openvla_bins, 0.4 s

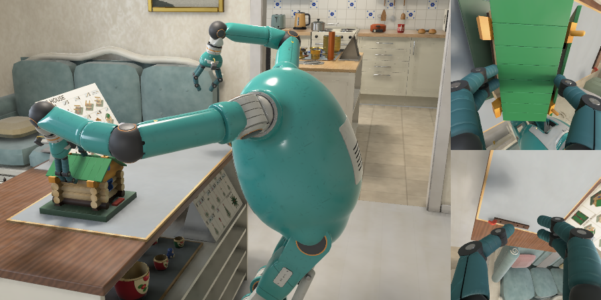R -81 -253 2069, -23 85 47, -95 -10 -28, 34, tips 0 -26 145, 12 25 147, -12 25 147. L -446 50 1558, 16 61 77, 24 -78 57, 80, tips 0 51 146, 12 -47 147, -12 -47 147. Base. Camera 669, -1 -95 -30

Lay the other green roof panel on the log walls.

128 128 128 128 128 128 69 128 128 128 128 128 128 128 128 128 128 129 128 128 128 128 132 128 128 128 128 128 128 128 128 128 128 128 128
